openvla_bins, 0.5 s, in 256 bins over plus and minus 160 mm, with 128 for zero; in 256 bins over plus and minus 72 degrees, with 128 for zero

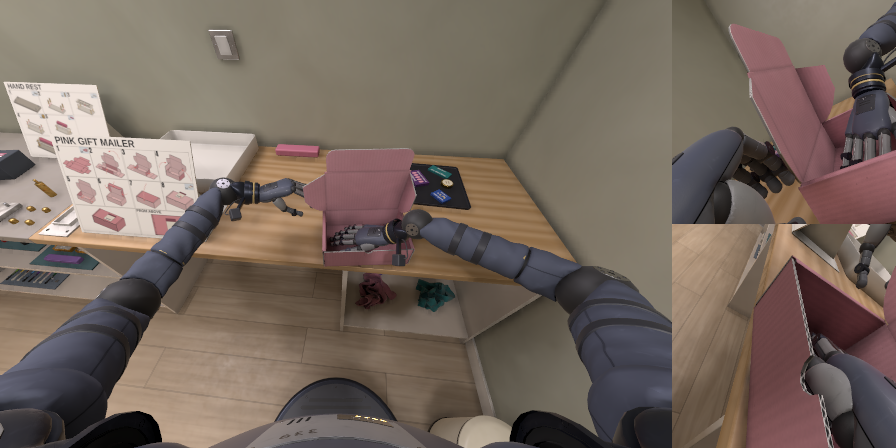R 82 101 704, -7 63 77, -93 -32 18, 31, tips 56 104 74, 27 144 95, 5 155 100, -18 145 97, -40 123 85. L -94 -47 677, 62 48 63, -74 61 27, 30, tips 15 -24 124, 21 -69 125, 4 -70 126, -13 -71 122, -28 -72 109. Base. Head 0 49. Camera 1374, 0 -66 -75

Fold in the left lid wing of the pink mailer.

128 128 128 128 128 128 41 128 128 128 128 128 129 127 127 129 128 128 128 128 128 128 154 143 95 133 103 131 84 128 128 128 128 127 128 128 128 128 128 128 128 128 128 128 128 128 128 128 128
